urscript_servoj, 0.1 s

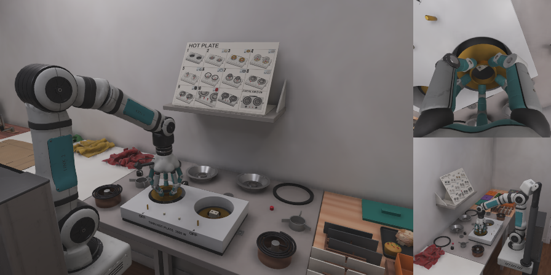R joints 7 -6 127 -1 58 -7, 437 -64 78, 0 0 -100, 100 0 0, 50, tips 0 -30 146, 31 -10 147, 21 28 146, -19 27 146, -29 -10 147. Torso joints 547. Base. Camera -315 -622 609, 84 43 -33, 45 -89 -1
servoj([0.1303, -0.0988, 2.2210, -0.0127, 1.0080, -0.1218])
rq_move(175)
set_thumb([0.000, -0.030, 0.146])
set_index([0.031, -0.010, 0.147])
set_middle([0.021, 0.028, 0.146])
set_ring([-0.019, 0.027, 0.146])
set_little([-0.029, -0.010, 0.147])
set_torso([0.547])
set_base([0.000, 0.000, 0.0000])

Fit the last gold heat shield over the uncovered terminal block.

servoj([0.1337, -0.0788, 2.2392, -0.0130, 0.9705, -0.1247])
rq_move(199)
set_thumb([0.000, -0.024, 0.144])
set_index([0.020, -0.006, 0.143])
set_middle([0.016, 0.019, 0.143])
set_ring([-0.014, 0.018, 0.143])
set_little([-0.019, -0.006, 0.143])
